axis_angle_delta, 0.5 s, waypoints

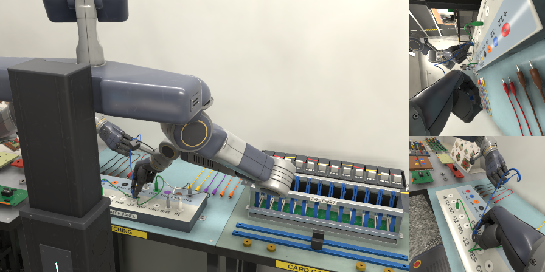R 266 34 76, -29 30 -91, 77 63 -4, 0, tips 11 37 124, 16 56 125, 7 45 63, -10 43 56, -22 42 51. L 471 143 100, 49 -62 -62, 79 62 0, 0, tips 17 -38 106, 19 -51 108, 6 -45 63, -10 -43 56, -22 -42 51. Base. Camera -829 -551 787, 88 28 -39, 31 -95 1

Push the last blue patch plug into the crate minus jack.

right position: 0.0 0.0 -0.8; rotation: -0.93 -0.32 -0.18 0.1; thumb: 0.8 3.4 -1.7; index: 0.7 -3.3 -1.9; middle: 0.0 0.0 0.0; ring: 0.0 0.0 0.0; little: 0.0 0.0 0.0
left position: 0.0 0.0 0.0; thumb: 0.1 -0.6 -0.3; index: 0.1 0.4 -0.3; middle: 0.0 0.0 0.0; ring: 0.0 0.0 0.0; little: 0.0 0.0 0.0
